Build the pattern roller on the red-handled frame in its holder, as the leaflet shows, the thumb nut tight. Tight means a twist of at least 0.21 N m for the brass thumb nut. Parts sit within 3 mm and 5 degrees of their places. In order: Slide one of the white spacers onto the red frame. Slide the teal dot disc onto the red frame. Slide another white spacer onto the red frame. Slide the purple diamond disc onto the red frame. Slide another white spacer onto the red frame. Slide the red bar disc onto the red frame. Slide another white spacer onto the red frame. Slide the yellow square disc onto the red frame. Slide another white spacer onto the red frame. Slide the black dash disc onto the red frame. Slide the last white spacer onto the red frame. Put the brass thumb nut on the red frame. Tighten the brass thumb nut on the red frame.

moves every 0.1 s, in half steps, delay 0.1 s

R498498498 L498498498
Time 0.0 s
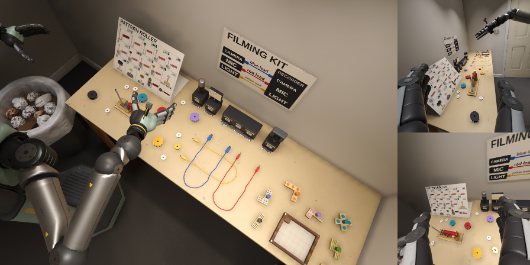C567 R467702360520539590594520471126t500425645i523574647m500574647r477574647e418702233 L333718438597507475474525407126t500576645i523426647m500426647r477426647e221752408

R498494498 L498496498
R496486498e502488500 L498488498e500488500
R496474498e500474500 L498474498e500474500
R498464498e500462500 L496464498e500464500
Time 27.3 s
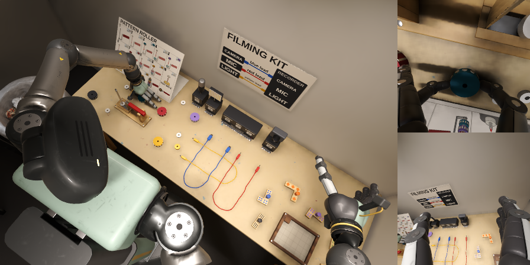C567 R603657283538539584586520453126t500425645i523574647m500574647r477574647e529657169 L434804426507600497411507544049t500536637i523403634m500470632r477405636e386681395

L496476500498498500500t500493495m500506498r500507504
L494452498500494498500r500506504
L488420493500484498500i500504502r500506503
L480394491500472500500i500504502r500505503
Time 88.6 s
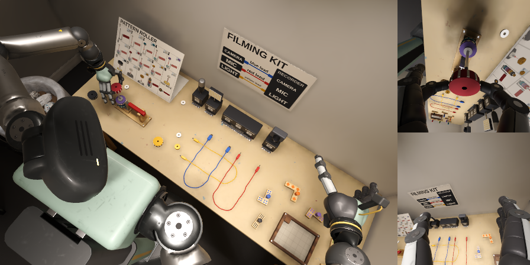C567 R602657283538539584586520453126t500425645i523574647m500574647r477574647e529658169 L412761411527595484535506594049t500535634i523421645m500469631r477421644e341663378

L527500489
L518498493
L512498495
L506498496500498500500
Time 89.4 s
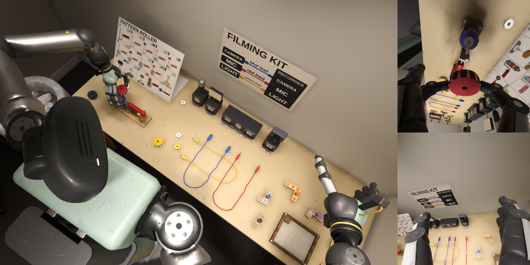C567 R603657283538539584586520453126t500425645i523574647m500574647r477574647e529658169 L419761409527595484534506594049t500535635i523421645m500469631r477421644e345663380

hold
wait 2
L490498502
L478498505504500500500
L466496510506500498500
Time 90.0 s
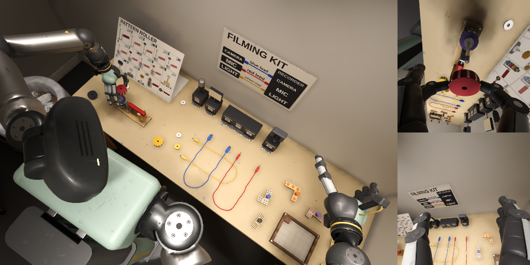C567 R603657283538539584586520453126t500425645i523574647m500574647r477574647e529658169 L417761409527595484534506594049t500535635i523421645m500469631r477421644e344663380

L457496512506500498500
L464496510
L478498507504500500500
L490498504
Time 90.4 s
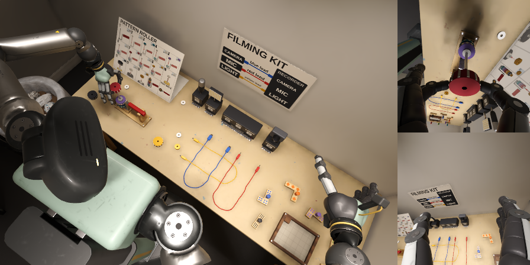C567 R602657283538539584586520453126t500425645i523574647m500574647r477574647e529658169 L410761412528595488534502594049t500535635i523421645m500469631r477421644e339663376

hold
hold
hold
hold
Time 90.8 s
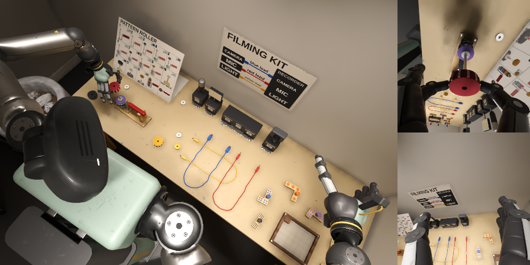C567 R603657283538539584586520453126t500425645i523574647m500574647r477574647e529658169 L409761412527595488534501594049t500535635i523421645m500469631r477421644e338663375

L498504498
L498508498
L498510498
L500508498
L500510498
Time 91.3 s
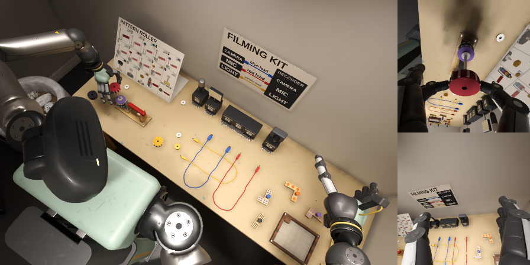C567 R603657283538539584586520453126t500425645i523574647m500574647r477574647e529658169 L409762412527595488534502594049t500535635i523421645m500469631r477421644e338664375

L500510498
hold
hold
L498498498
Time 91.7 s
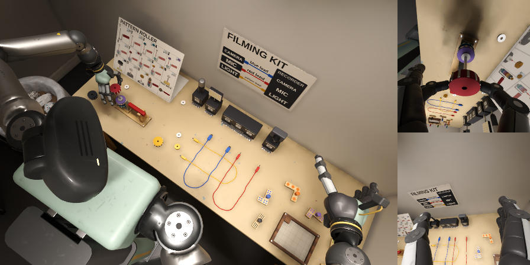C567 R603657283538539584586520453126t500425645i523574647m500574647r477574647e529658169 L409764412527595488534502594049t500535635i523421645m500469631r477421644e339664376

hold
L498500498
L498508498498500496500
L498518498498500492500
L500536498495500488500
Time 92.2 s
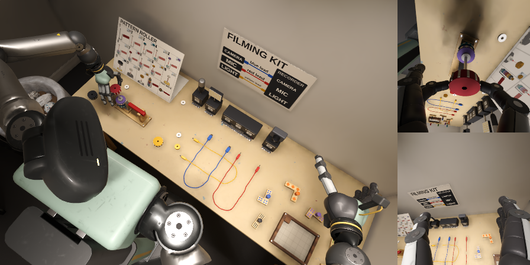C567 R603657283538539584586520453126t500425645i523574647m500574647r477574647e529658169 L409766412529595488534502594049t500535635i523421645m500469631r477421644e339665376

L500550500493500484500
L500556498493500480500
L498554498495500480500e506516504
L496546498497498486500
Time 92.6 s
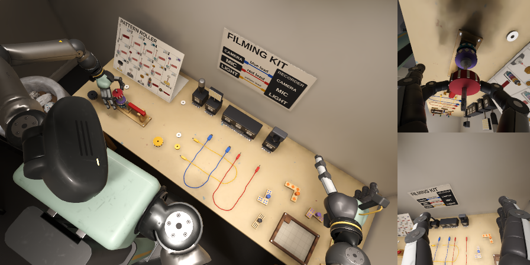C567 R603657283538539584586520453126t500425645i523574647m500574647r477574647e529658169 L410777412541590483535502594049t500535635i523421645m500469631r477421644e340668376

L498534498498498492500t500496499i500501500m500506499
L500526498t500499500i500501500m500502500
L500518498500500498500t500500501i500499500m500500501
L500508498t500501501i500499500m500499501
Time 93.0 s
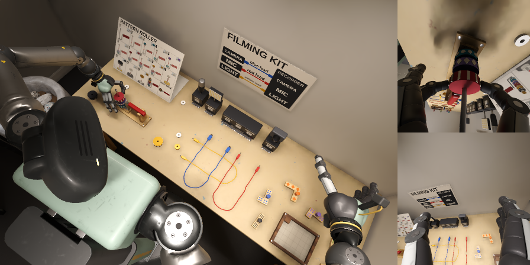C567 R602657283538539584586520453126t500425645i523574647m500574647r477574647e529658169 L409784412545587482534502594050t500536635i523422645m500468632r477421644e342671378

Lt500501502m500499502
Lt500501502m500499502
Lt500504505m500497505
Lt500507507i500493496m500493509r500492496
Lt500505505i500487493m500493509r500484491
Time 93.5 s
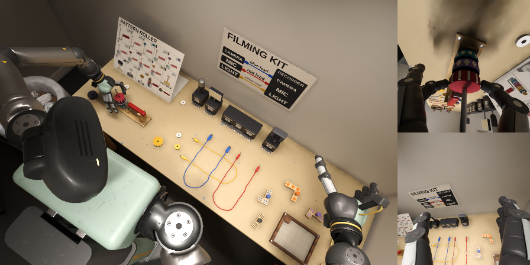C567 R603657283538539584586520453126t500425645i523574647m500574647r477574647e529658169 L409785412546587482534501594057t500540639i523420645m500465636r477421644e342671378

Lt500502502i500486492r500484490
L498486498i500489492r500486490
L498466498r500490493
L498432500i500493494r500493495
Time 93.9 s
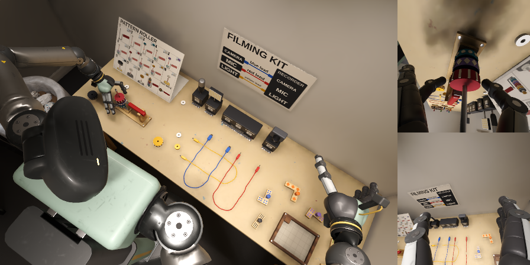C567 R603657283538539584586520453126t500425645i523574647m500574647r477574647e529658169 L409783412546587482534502594068t500544643i523406636m500459644r477403633e342671378

L500402498t500503500i500492494m500500499r500496497
L523404485502492504500t500506502m500504494
L551428468502480510500t500502502m500507490
L578470455503470516500t500497498m500509489
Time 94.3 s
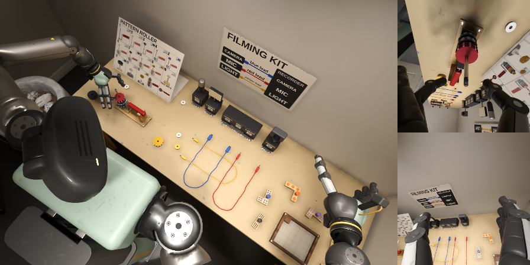C567 R602657283538539584586520453126t500425645i523574647m500574647r477574647e529658169 L413765410545588485530501596068t500547644i523398630m500462640r477397629e335667372

L594510448503464518500t500492492m500509492e537496534
L599534444501462518500t500489488m500505496e566500555
L601540444501462518500t500489487e587504566
L597540444501462518500t500490491m500504500e607512569
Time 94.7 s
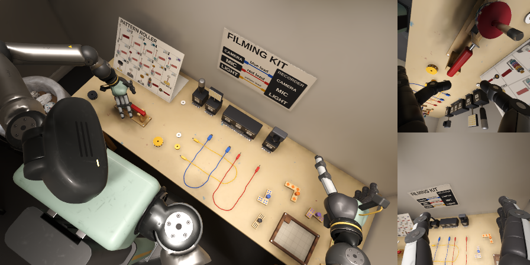C567 R603657283538539584586520452126t500425645i523574647m500574647r477574647e529658169 L433768400534594497503502600048t500537636i523398629m500471631r477397629e343666379

L597540444499460518500t500493495e629518568
L594542446497462516500t500495500m500501500e648522557
L594548446497462518500t500504504i500501501m500504498r500501501e660532545
L592550448495462518500t500505502i500500499m500501500r500500499e661538527
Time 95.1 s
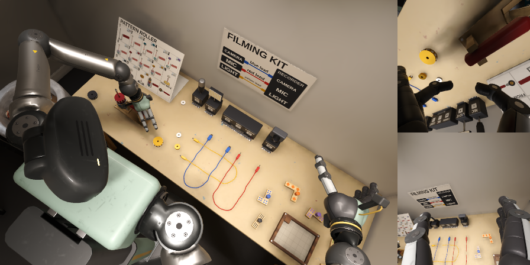C567 R603657283538539584586520452126t500425645i523574647m500574647r477574647e529658169 L454777388521598504475501597037t500529629i523398629m500474631r477397629e370669393

L590554450493462516500t500501499e654544509
L588558452493464514500t500498498i500499499r500499499e649550491
L586560452493464514500e639554476
L576556457493470512500t500497500
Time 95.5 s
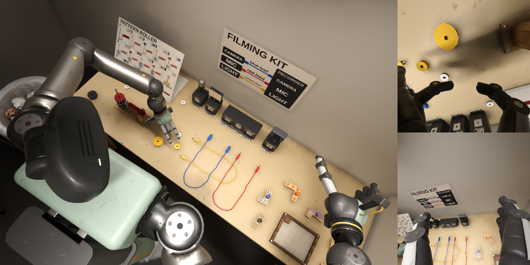C567 R603657283538539584586520452126t500425645i523574647m500574647r477574647e529658169 L474790378508600504449501586038t500531629i523397629m500475631r477400632e404679395

L560552465494476510500t500496500r500497497
L541542476496482506500
L525532485498488504500
L510520492r500497497
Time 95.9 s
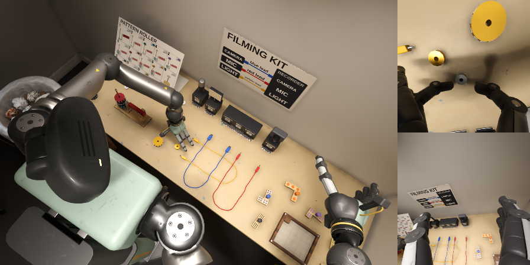C567 R603657283538539584586520452126t500425645i523574647m500574647r477574647e529658169 L486801371500600500435500576035t500528629i523397629m500475631r477400631e424689388

L502510498
L498504500
L498502500
hold
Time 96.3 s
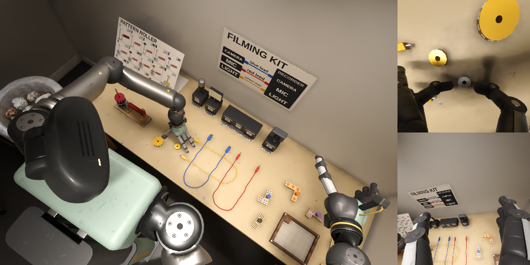C567 R603657283538539584586520453126t500425645i523574647m500574647r477574647e529658169 L487803371500600500434500575034t500527629i523397629m500475631r477400631e426692386

hold
L500500502
L502504504
L502508502
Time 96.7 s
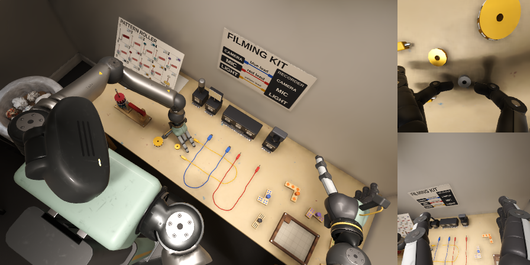C567 R603657283538539584586520453126t500425645i523574647m500574647r477574647e529658169 L487803371500600500434500575034t500527629i523397629m500475631r477400631e427692386

L500510500t500499500m500502500r500498498
L498510500t500495500m500505500
L498510500t500492500m500509500
L498508500t500489500m500507500r500497497
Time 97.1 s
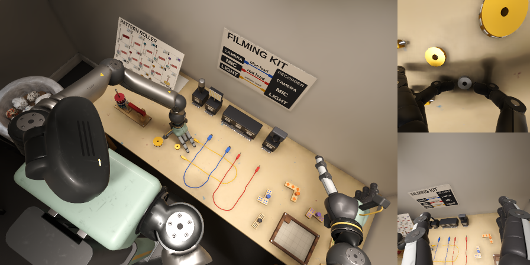C567 R603657283538539584586520453126t500425645i523574647m500574647r477574647e529658169 L487806371500600500434500575029t500525629i523397629m500478631r477401632e427693385

Lm500505500
Lt500503499m500501499
Lt500503498i500502502m500506497r500498498
Lt500502498i500506505m500507497r500500499
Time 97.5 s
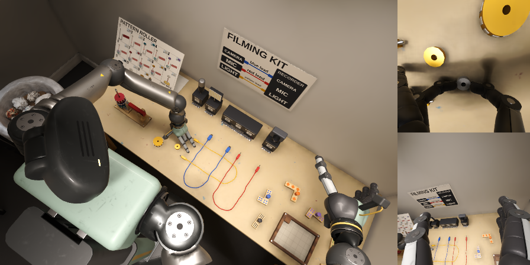C567 R603657283538539584586520453126t500425645i523574647m500574647r477574647e529658169 L488806371500600500434500575021t500520630i523397629m500481631r477401632e428694385

Lt500498499i500506505m500507498r500501501
Li500506505m500504499r500501501
Lt500496499i500506505m500504499r500501500
L496498500i500506504r500501501
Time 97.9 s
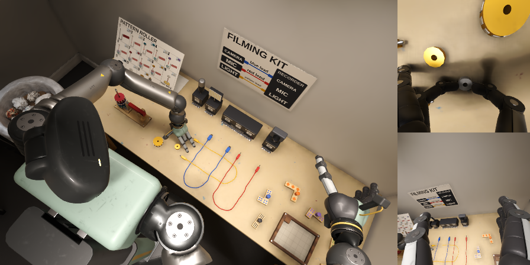C567 R603657283538539584586520453126t500425645i523574647m500574647r477574647e529658169 L488807371500600500434500575020t500522629i523404634m500484630r477404635e428694385

L496494500i500503502r500501501
L496482500i500502501m500505498r500504503
L496466500t500496498i500504503m500506497r500502501
L482446507500508500500t500495498i500506504m500507497r500502501
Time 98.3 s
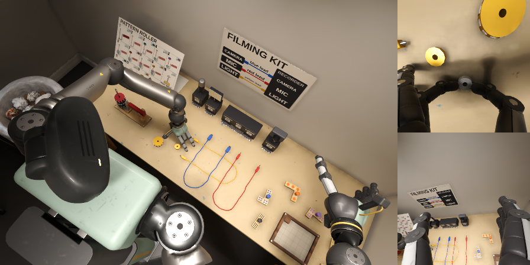C567 R603657283538539584586520453126t500425645i523574647m500574647r477574647e529658169 L487804371500600500434500575020t500521629i523408637m500484630r477407637e427693386

L459424518500522500500i500506504m500508497r500504502e459442532
L435420529500532500500t500494497i500505503m500509496r500507504e438430537
L418428538498540500500i500504502r500507504
L412436544498546502500i500504502r500507504
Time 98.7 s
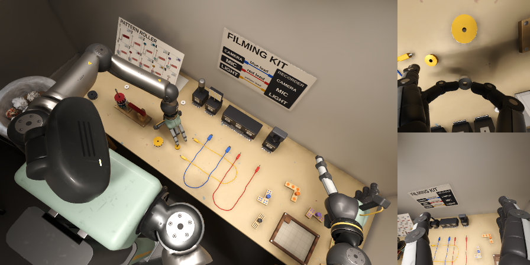C567 R603657283538539584586520453126t500425645i523574647m500574647r477574647e529658169 L477789376500600501449500586019t500521629i523414641m500484631r477412640e418682392

L412440542500548502500i500504502r500507504
L410440544500548500500i500504502r500507504
L410444542500546500500
L406446546500548500500i500503501e404448496
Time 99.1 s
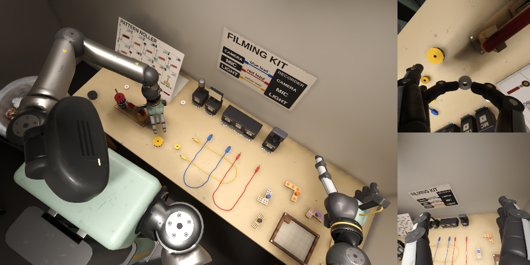C567 R603657283538539584586520453126t500425645i523574647m500574647r477574647e529658169 L459776386500600500482500598019t500521629i523419644m500484631r477420644e398670397

L406452546500550502500
L402454548500552502500i500502501r500501500
L402460546500552500500
L402458550500552500500
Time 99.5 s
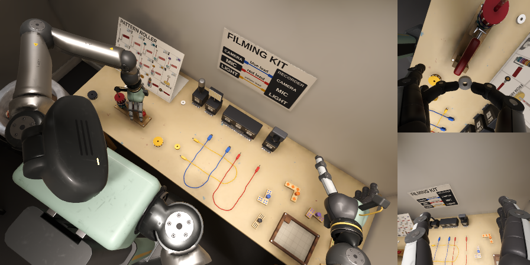C567 R603657283538539584586520453126t500425645i523574647m500574647r477574647e529657169 L438766396500600500520500598019t500521629i523421645m500484631r477422645e377660395

L402460548500552502500
L412468542500548502500
L422480537500542500500e443490469
L439494529500532500500
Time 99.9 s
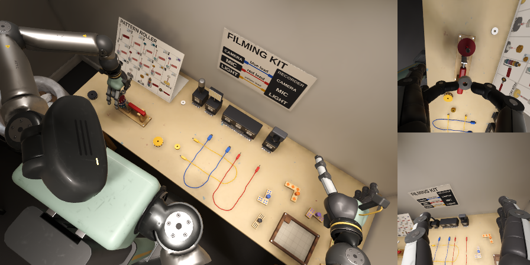C567 R602657283538539584586520453126t500425645i523574647m500574647r477574647e529657169 L419758406500600500554500584019t500521629i523422645m500484631r477422645e357656387

L457504522500524500500
L473510511500514502500
L488508503
L496504500502500500500
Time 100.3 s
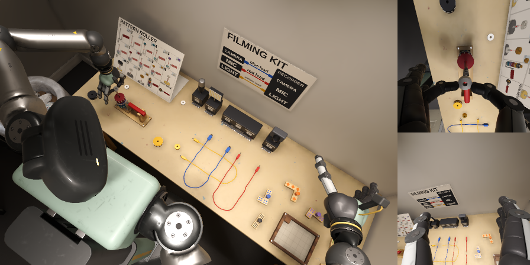C567 R603657283538539584586520453126t500425645i523574647m500574647r477574647e529657169 L410759410500600499566501575019t500521629i523422645m500484631r477422645e350656384

L500502498
hold
hold
hold
hold
